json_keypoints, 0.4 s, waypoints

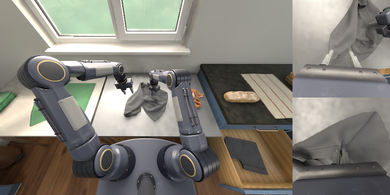R 609 -64 377, 0 0 -100, -69 -72 0, 6. L 500 134 527, 0 -18 -98, 0 -98 18, 50. Base. Head 0 55. Camera 46 1 1111, 57 0 -82, 0 -100 0
{"right": {"points": [609.0, -63.3, 497.4, 618.0, -54.0, 377.4, 599.8, -73.1, 377.5]}, "left": {"points": [500.2, 155.2, 645.3, 500.1, 99.5, 533.3, 500.3, 168.9, 521.0]}, "base": [0.0, 0.0, 0.000], "head": [-0.001, 0.961]}

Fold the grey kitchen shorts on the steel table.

{"right": {"points": [617.4, -87.8, 545.2, 624.6, -76.4, 425.2, 609.7, -99.3, 425.3]}, "left": {"points": [500.1, 155.8, 645.5, 500.0, 100.1, 533.5, 500.3, 169.5, 521.2]}, "base": [0.0, 0.3, 0.000], "head": [-0.003, 0.961]}
